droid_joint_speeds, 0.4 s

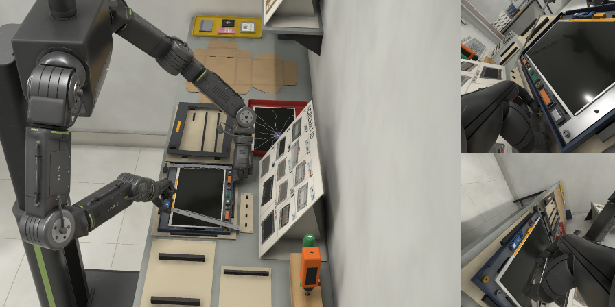R joints -6 39 -57 114 7 -30 -32, 284 -46 76, 50 0 -86, 3 100 2, 23, tips 13 15 105, 13 62 105, 5 38 53, -8 36 47, -18 36 42. L joints 41 24 -74 40 112 -50 -102, 478 166 2, 0 0 -100, 0 100 0, 9, tips 15 -24 91, 15 -54 92, 6 -37 63, -8 -34 55, -18 -33 50. Torso joints 925. Base. Camera 497 -1325 1340, -2 77 -64, 100 5 2

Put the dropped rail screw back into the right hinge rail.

[0.00, 0.00, 0.00, 0.00, 0.00, 0.00, 0.00, 0.91, 0.000, 0.000, 0.000, 0.000, 0.000, 0.000, 0.000, 0.000, 0.000, 0.000, 0.000, 0.000, 0.000, 0.000, 0.000, 0.00, -0.01, 0.01, -0.02, 0.00, -0.01, -0.02, 0.89, 0.000, 0.000, 0.000, 0.000, 0.000, 0.000, 0.000, 0.000, 0.000, 0.000, 0.000, 0.000, 0.000, 0.000, 0.000, 0.000, 0.000, 0.000, 0.000]
